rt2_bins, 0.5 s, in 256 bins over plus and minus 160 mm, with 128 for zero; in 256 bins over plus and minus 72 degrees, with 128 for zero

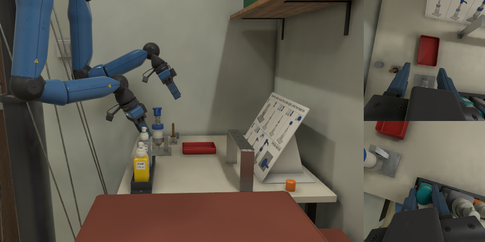R 343 -7 137, 41 20 -89, 45 -89 0, 30. L 470 209 258, 50 -2 -87, -3 -100 0, 56. Base. Camera 449 -1266 466, 3 98 -22, 100 -3 -1

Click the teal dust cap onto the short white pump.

0 113 121 165 128 128 124 131 79 188 90 128 130 145 103 128 128 128
